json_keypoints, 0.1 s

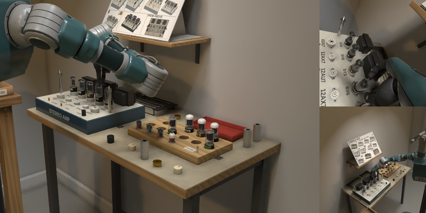R 534 -33 959, 0 3 -100, 91 42 1, 35, tips 14 23 124, 24 73 126, 5 72 125, -9 41 58, -22 40 53. Base. Camera -825 -877 1361, 87 38 -31, 40 -92 1
{"arm": {"points": [534.7, -36.7, 1079.0, 509.4, -44.9, 958.8, 559.3, -21.8, 959.3], "thumb": [14.3, 22.5, 124.3], "index": [24.3, 72.6, 125.6], "middle": [5.2, 72.4, 125.2], "ring": [-9.3, 41.4, 58.0], "little": [-21.6, 39.9, 53.1]}, "base": [0.0, 0.0, 0.000]}

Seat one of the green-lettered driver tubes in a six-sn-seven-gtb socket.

{"arm": {"points": [525.0, -74.8, 1096.4, 496.7, -84.5, 976.2, 551.9, -58.7, 976.6], "thumb": [14.3, 19.1, 124.3], "index": [24.3, 75.3, 125.5], "middle": [5.7, 75.1, 125.1], "ring": [-10.3, 40.1, 63.0], "little": [-21.5, 39.2, 56.6]}}
